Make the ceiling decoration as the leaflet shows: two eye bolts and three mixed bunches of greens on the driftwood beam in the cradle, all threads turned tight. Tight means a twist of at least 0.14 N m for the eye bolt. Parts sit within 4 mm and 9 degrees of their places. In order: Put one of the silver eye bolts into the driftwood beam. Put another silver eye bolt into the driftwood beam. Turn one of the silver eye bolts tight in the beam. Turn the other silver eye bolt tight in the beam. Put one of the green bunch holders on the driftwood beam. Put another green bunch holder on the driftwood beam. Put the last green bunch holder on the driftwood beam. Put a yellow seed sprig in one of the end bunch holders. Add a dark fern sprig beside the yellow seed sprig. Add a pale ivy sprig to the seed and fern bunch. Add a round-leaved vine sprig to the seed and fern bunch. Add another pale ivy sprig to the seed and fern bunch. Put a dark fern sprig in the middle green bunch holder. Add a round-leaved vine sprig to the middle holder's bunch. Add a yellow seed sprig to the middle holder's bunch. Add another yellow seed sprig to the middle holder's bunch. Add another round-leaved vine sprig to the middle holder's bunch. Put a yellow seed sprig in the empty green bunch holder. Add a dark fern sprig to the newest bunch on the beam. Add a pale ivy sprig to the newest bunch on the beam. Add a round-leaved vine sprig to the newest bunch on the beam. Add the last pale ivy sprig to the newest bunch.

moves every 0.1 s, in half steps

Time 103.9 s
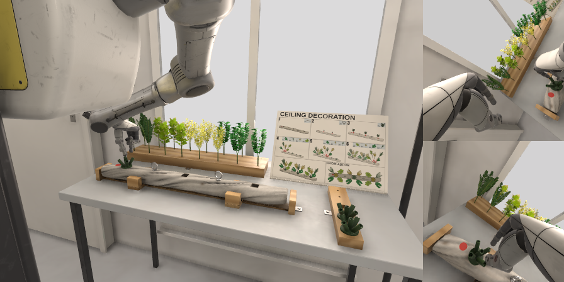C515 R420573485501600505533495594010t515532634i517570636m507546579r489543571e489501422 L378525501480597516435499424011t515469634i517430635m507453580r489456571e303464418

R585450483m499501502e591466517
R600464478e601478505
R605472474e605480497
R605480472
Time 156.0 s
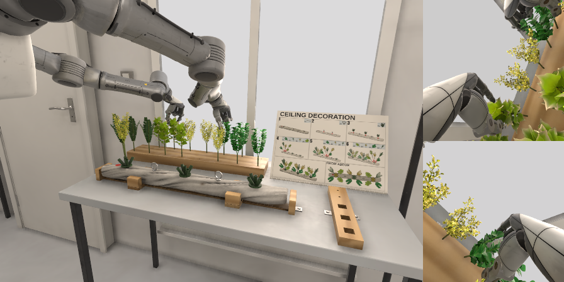C515 R517565537524597491533500594051t511505634i516597636m506547580r489543571e497491431 L454560560478595522428500430025t514480634i516425635m507453580r489456571e368498491

Lt501496500i500504500
Li500504500
Lt501496500i500504500
Li500504500
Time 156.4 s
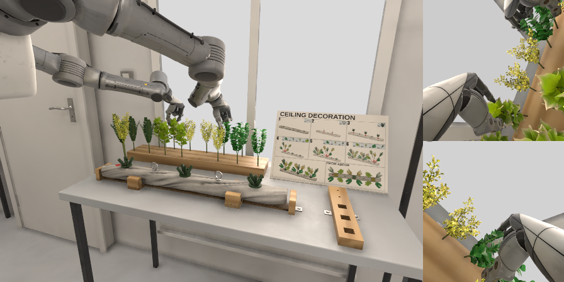C515 R517565537524597491533500594051t511505634i516597636m506547580r489543571e497491431 L454560560478595522428500430020t514477634i516429635m507453580r489456571e368498491

Lt500496500i500504500
Li500504500
Lt500497500i500505500
Lt500499500i500502499
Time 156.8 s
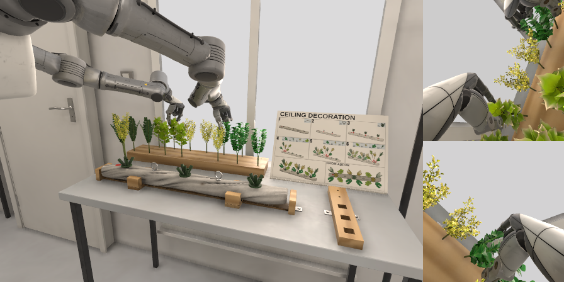C515 R517565537524597491533500594051t511505634i516597636m506547580r489543571e497491431 L454560560478595522428500430016t514474634i516433636m507453580r489456571e368498491

Lt500494499i501506498m500500498r500500498
Lt500493499i501506498m500500496r500500497
Lt501492499i501506499r500500497
L497490497t501492499m500500497r500500497e508490497
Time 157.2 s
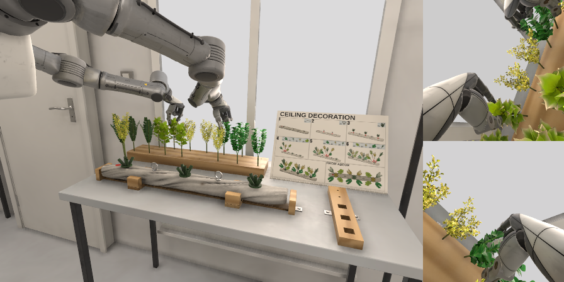C515 R517565537524597491533500594051t511505634i516597636m506547580r489543571e497491431 L454560560478595522429500430014t515473634i517434635m507452576r489456568e368498491

L497480497t500492498i501507498m500500497r500500497e503484503
L495462498500502500500t500492499i501509498m500500497r500500497
L494442496500502500500t500492499m500500497r500499497
L498420494501510502500t500491499m500500497r500499497
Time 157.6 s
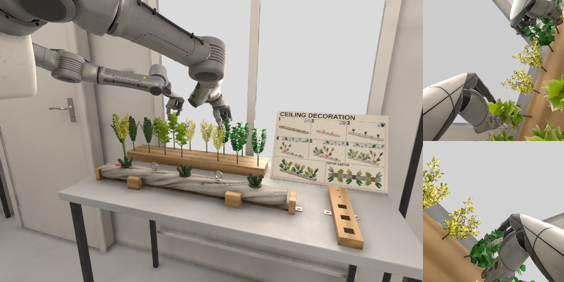C515 R517565537524597491533500594051t511505634i516597636m506547580r489543571e497491431 L454551560479595523427500431013t515473634i517435636m507452573r489456564e365495495

L502406493500520506500t501490498m500500497r500499497
L504398488499532509500
L510394482500542513500t500491498m500500497r500499498
L514394474499548515500e504424518
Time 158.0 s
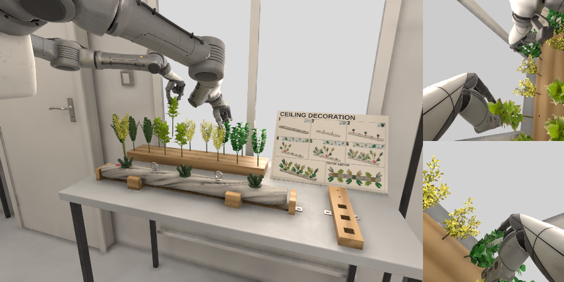C515 R517565537524597491533500594051t511505634i516597636m506547580r489543571e497491431 L456530557478593529413494452013t515472634i517434636m507452569r489455561e362484500

L519396464499550515500e508422512
L521400457499552515500
L522406448499552515500
L521410440499552515500
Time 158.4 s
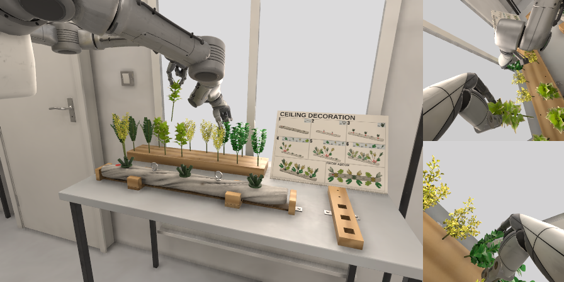C515 R517565537524597491533500594051t511505634i516597636m506547580r489543571e497491431 L461513550480591536403485482012t515472634i517435636m507452569r489454561e362469503

L520416429497552516500
L517426422497552516500
L514434413498550513500
L507446406498550513500
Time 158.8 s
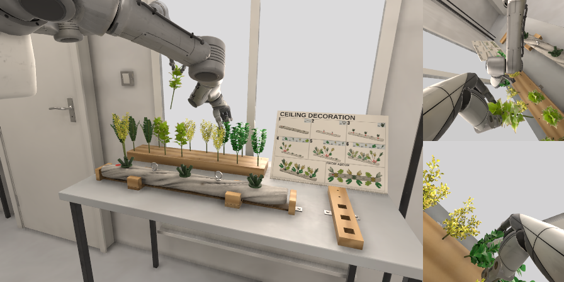C515 R517565537524597491533500594051t511505634i516597636m506547580r489543571e497491431 L466495532486589543406474523012t515472634i517435636m507452569r489454561e365458502

L501456400499552515500
L496466398499552515500e512472492
L488478394497550516500e513476493
L482488394497550516500
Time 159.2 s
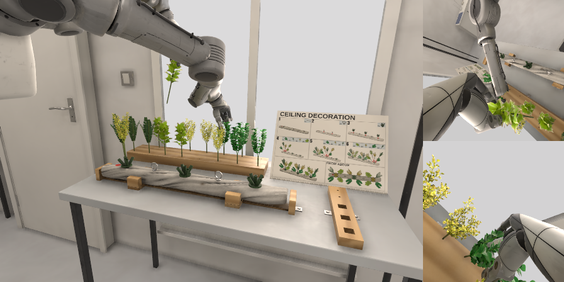C515 R517565537524597491534500594051t511505634i516597636m506547580r489543571e497491431 L466490514492588547422465552012t515472634i517435636m507452569r489454561e366452501

L475498392497550516500
L469512394497550516500
L464520396497552516500
L461528399498552518500
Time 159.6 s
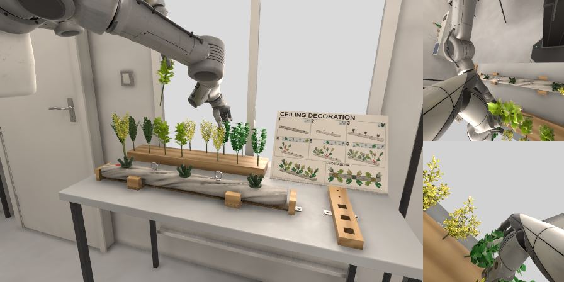C515 R517565537524597491533500594051t511505634i516597636m506547580r489543571e497491431 L460492490502587548455458578012t515472634i517435636m507452569r489454561e366453501

L456534403500552517500
L452540406499548515500
L450546412498544513500e502520499
L448554419498534511500e501528502
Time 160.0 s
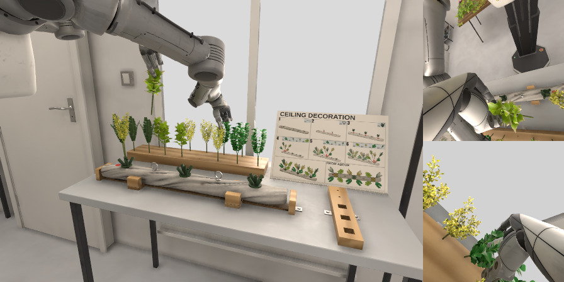C515 R517565537524597491533500594051t511505634i516597636m506547580r489543571e497491431 L451501471510588547488454588012t515472634i517435636m507452569r489454561e367456501

L446560424499522509500
L444566431498510505500
L444572437497504503500
L444578450
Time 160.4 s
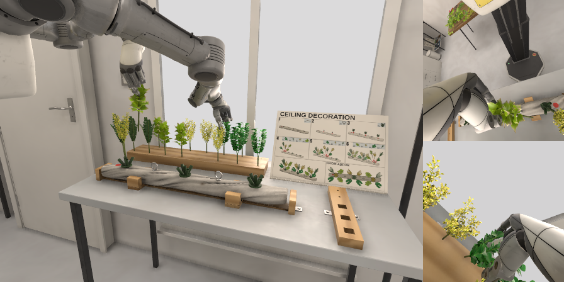C515 R517565537524597491533500594051t511505634i516597636m506547580r489543571e497491431 L441513458511588546496454589012t515472634i517435636m507452569r489454561e364465502

L447584463
L451586481
L459580497
L471566508
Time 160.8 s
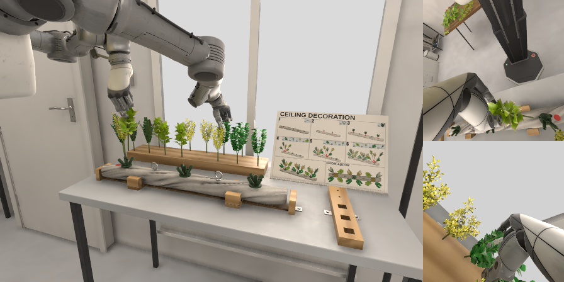C515 R517565537524597491533500594051t511505634i516597636m506547580r489543571e497491431 L431533454510589545496455589012t515472634i517435636m507452569r489454561e358477503

L482544508
L489522506
L494508502
hold
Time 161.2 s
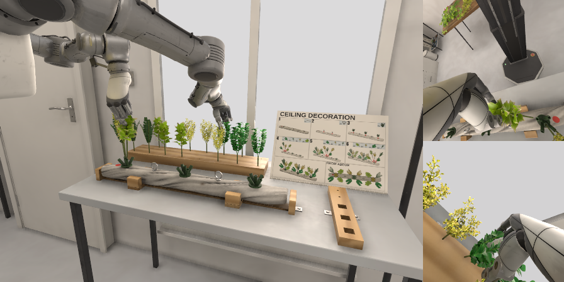C515 R517565537524597491533500594051t511505634i516597636m506547580r489543571e497491431 L429537455510589545496455589012t515472634i517435636m507452569r489454561e355481503

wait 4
L497498499
L500498500
hold
L497498499
hold
Rt500501500i500499500
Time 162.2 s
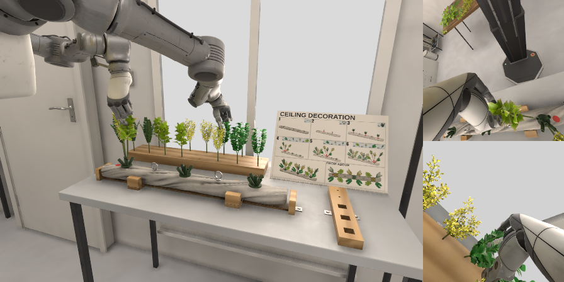C515 R517565537524597491533500594051t511505634i516597636m506547580r489543571e497491431 L430537456510589545496455589012t515472634i517435636m507452569r489454561e355481503

Rt501504500i500496500 L489502504
L482508510
Rt501504500i500496500 L483514512
Rt501504500i500496500 L489516510t500491498m500499499r500499499
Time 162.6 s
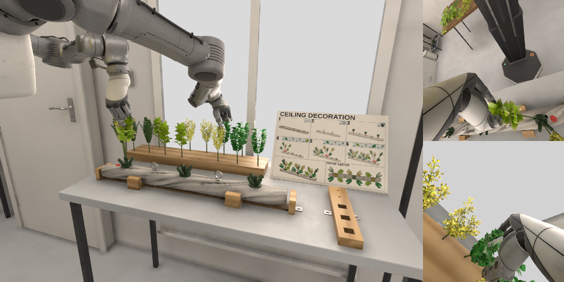C515 R517565537524597491533500594045t512509634i516593636m506547580r489543571e497491431 L428539457510589545496455589012t515472634i517435636m507452569r489454561e352482504

Rt501504500i500496500 L494516506
Rt501504500i500496500 L494518506
Rt500499500i500496500 L493520509t500492498
Ri500495500 L493520509
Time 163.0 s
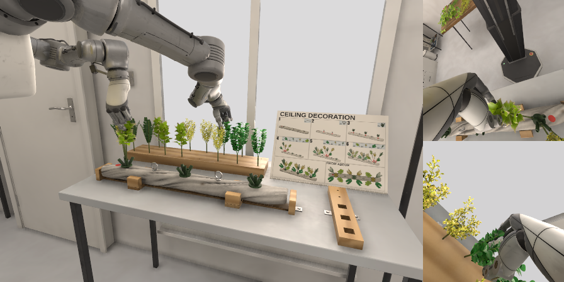C515 R517565537524597491533500594041t512511634i516589636m506547580r489543571e497491431 L427543459510589545496455589012t515471634i517435636m508451568r489453560e350484504

Rt500501500i500498500 L493520509
Rt500508500i500496500m501500498r500500498 L493520509
Rt501511500i501494500m501500496r500500497 L493512505
Rt501509500r500500497
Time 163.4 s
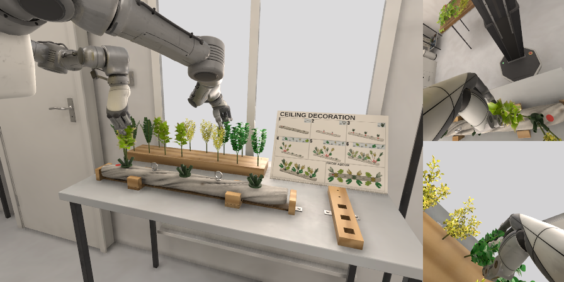C515 R517565537524597491533500594039t512512634i516588636m507547578r489544570e497491431 L426547461510589545496455589012t515471634i517435636m508451568r489453560e348487504

Rt500508499i501492499m500500497r500500497
Rt500507499i500491499m500500497r500500497 Lt500492498
Rt500507499m500500497r500500497 Lt500492498
Rt500508500m500500497r500500497 Lt500492498
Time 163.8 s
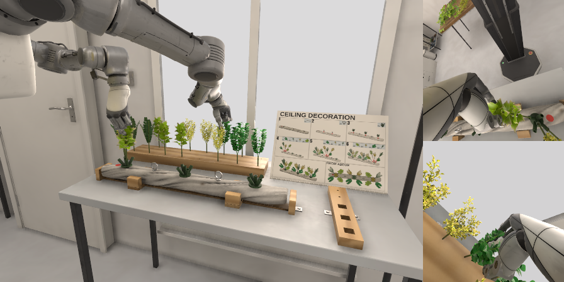C515 R517565537524597491533500594038t512513634i516586635m507547574r489544566e497491431 L426547461510589545496455589012t515471634i517435636m508451568r489453560e348487504

R495496498t500508500m500500497r500501497 Lt500492498
Lt500492498
Rt500508499m500500497r500501497 Lt500492498
Rt500507499m500500497r500501498 Lt500492498
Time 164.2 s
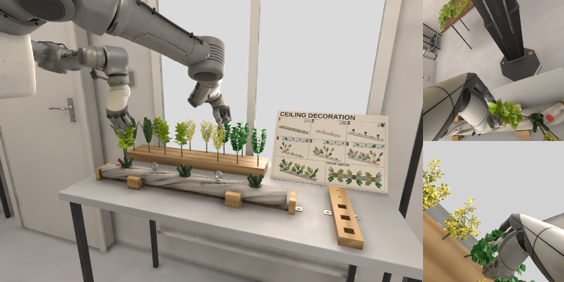C515 R517565537524597491533500594037t513514634i516586635m507547571r489545562e497491431 L426547461510589545496455589012t515471634i517435636m508451568r489453560e348487504

Rt500507499m500501498r500501498 Lt500492499
Rt500507500m500501498r500501499 Lt500492499
Rt500509500i501491499r500501499 L497500499t500496499i500504499
Rt500509499 L499502496t500500499i500499500
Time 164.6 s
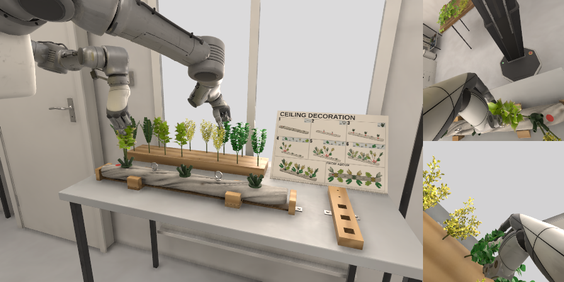C515 R517565537524597491533500594037t513514634i516586635m507548568r489546560e497491431 L426547461510589545496455589012t515472634i517435636m508451568r489453560e348487504

Rt500509499 L500502494
Rt500509499 L500502494t500501500i500499500
Rt500508499 L500502494
Rt500508499 L499502492t500501500i500499500
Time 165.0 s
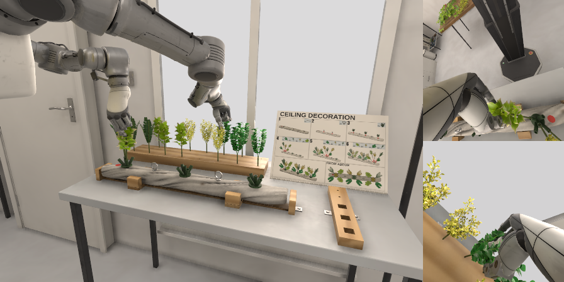C515 R517565537524597491533500594036t513515634i516585635m507548567r489546560e497491431 L426548460510589545496455589015t515473634i517433636m508451568r489453560e349487504

Rt500508499 L500504489t499504500i499495500m500500501r500500501
Rt500508499 L500504489t499507500i500488500m500500502r500502505
Rt500508499 L502498489t498510500i499486499m499502507
Rt499508500 L502484489t498511500i500486499m499501505r500501506
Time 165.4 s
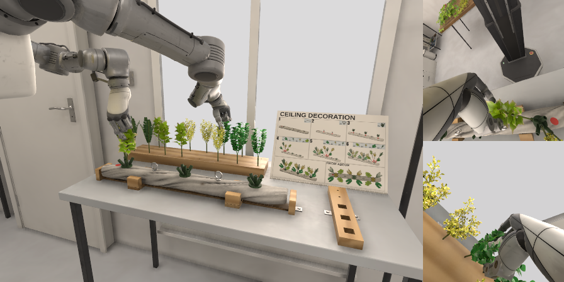C515 R517565537524597491533500594035t513515634i516585635m507548567r489546560e497491431 L427549459510589545496455589024t514478634i516425636m507451569r489455563e351488503

R496490499t499507500 L506466481t498511500i500489500m499502508r500501506
R495480498t499507500 L513444472501496497500t499507500m500500506r500501506
R495460498t499508499 L522428473501488496500t500502500m500500505
R495438498499498498500t499508499 L529416486500478494500t500499500
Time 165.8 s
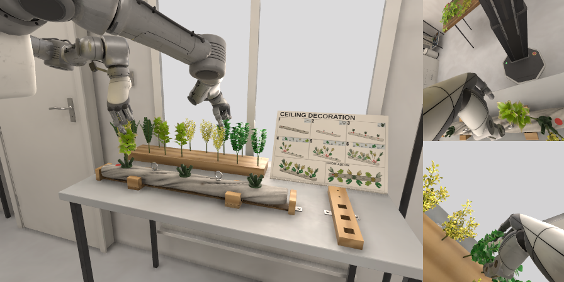C515 R516562537524597492533500594035t513515634i516584635m507548567r489546560e499489431 L430538454510588546492455589041t512490634i516412636m507453579r489456571e356483503

R490422497497488497500t499508499 L534414505497468492500t500498500m500500501
R482412496492476496500t499508499e520442497 L535414528499462490500t500498500m500500501
R467408497490464495500t499508499e520430497 L534418549498460488500
R454406495487454492500t499507499 L528422562500458487500
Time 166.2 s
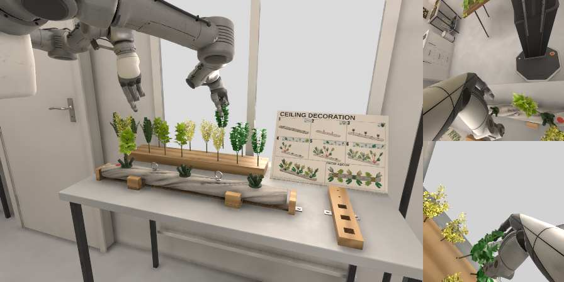C515 R513544537528596492518503598035t513515634i516585635m507548567r489546560e504478429 L438521459504588547466457584039t512488634i516412636m507453580r489456571e358474504

R442408493487446492500t499507499 L519430572500458487500
R433410492485444493500t499507499 L513436578500458487500
R428412489485446493500t499507499 L504442585498458488500
R426416488485446493500t499507499 L493450589500460487500
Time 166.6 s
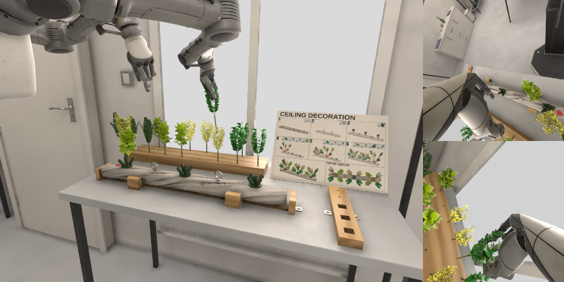C515 R501526536537593496480512597035t513515634i516584635m507548567r489546560e507464428 L441507476497589545439462570039t512487634i516412636m507453580r489456571e352467507

R423422487485446493500t499507500 L482458593500460487500
R421424485485446493500t499507500 L471466593500458487500
R418426484487446492500t499508500e481444519 L462476592500458489500
R415428481487444492500t499509499i501491499 L453482591500458489500
